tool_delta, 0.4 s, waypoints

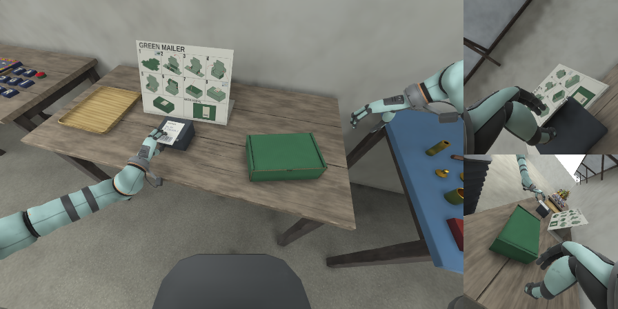R 415 381 379, 0 100 0, -93 0 38, 36, tips 13 15 105, 18 64 105, 4 64 105. L -255 484 413, 21 56 80, -14 83 -54, 34, tips 13 -16 104, 18 -63 106, 4 -63 106. Base. Head 0 46. Camera 1343, 0 81 58, 100 0 0

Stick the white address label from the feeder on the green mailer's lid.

R500500500500500500501t500499500i500499500m500499500 L500500501500500500495t500498501i500505500m500505500 B500500500
